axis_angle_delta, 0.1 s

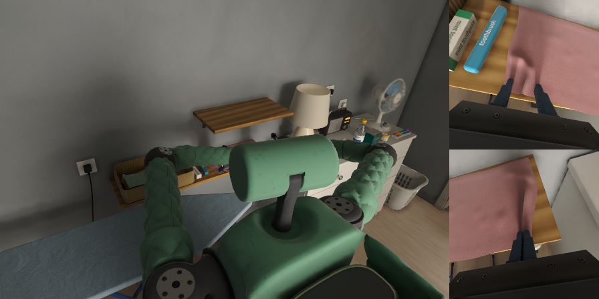R 864 -646 17, 62 0 -79, -1 -100 0, 2. L 869 -356 17, 61 0 -79, 1 -100 0, 44. Base. Camera -256 344 975, 72 -45 -53, -50 -86 4

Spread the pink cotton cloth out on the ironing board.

right position: 0.0 0.0 -0.3; rotation: 0.38 0.91 0.16 0.3; gripper: 0.1
left position: 0.0 -0.2 -0.4; rotation: -0.59 -0.20 -0.78 0.7; gripper: 3.9
